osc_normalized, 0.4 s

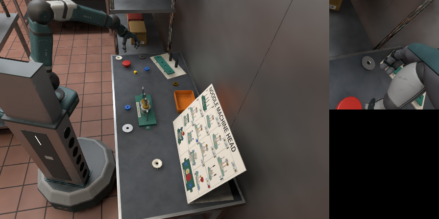R 478 -320 123, -1 0 -100, 78 -63 -1, 65, tips 15 7 124, 24 87 125, 6 87 125. Base. Camera -693 -676 883, 68 6 -73, 16 -98 7

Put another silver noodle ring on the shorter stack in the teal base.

[0.410, -0.254, -0.249, 0.002, 0.002, 0.023, -0.36, 0.000, 0.000, 0.000, 0.000, 0.000, 0.000, 0.000, 0.000, 0.000, 0.000, 0.000, 0.000]
